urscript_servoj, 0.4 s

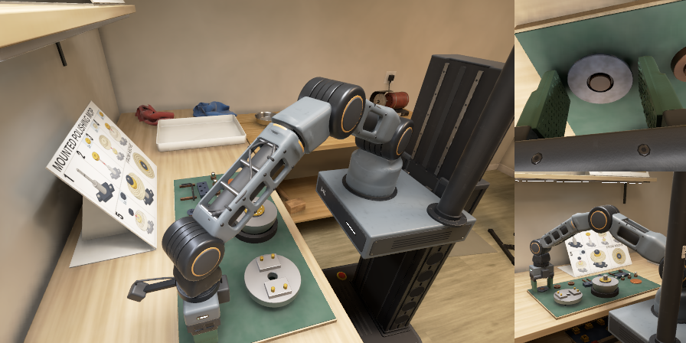R joints -29 58 64 0 58 27, 573 287 32, -1 0 -100, 4 -100 0, 62. Torso joints 532. Base. Camera 551 580 526, -20 -83 -52, -97 22 2
servoj([-0.5086, 1.0196, 1.1148, 0.0041, 1.0113, 0.4628])
rq_move(86)
set_torso([0.532])
set_base([0.000, 0.000, 0.0000])

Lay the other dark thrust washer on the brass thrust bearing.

servoj([-0.5074, 1.0224, 1.1093, 0.0073, 1.0186, 0.4596])
rq_move(124)
set_base([0.000, 0.000, -0.0003])
